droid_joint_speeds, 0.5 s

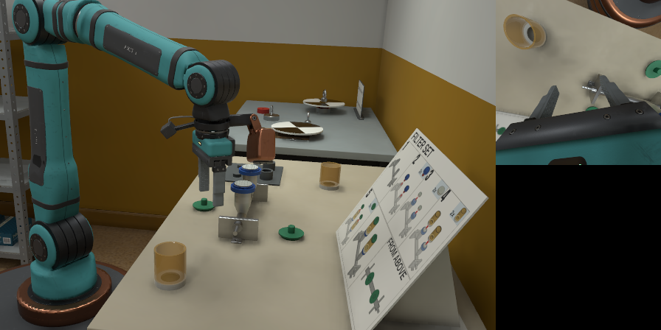R joints 59 -5 109 1 75 -59, 339 -464 916, 1 0 -100, 0 100 0, 78. Camera 24 -1354 1273, 39 87 -30, 92 -39 4

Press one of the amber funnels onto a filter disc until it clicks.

[0.35, 0.10, -0.05, 0.00, -0.06, -0.35, 0.29]
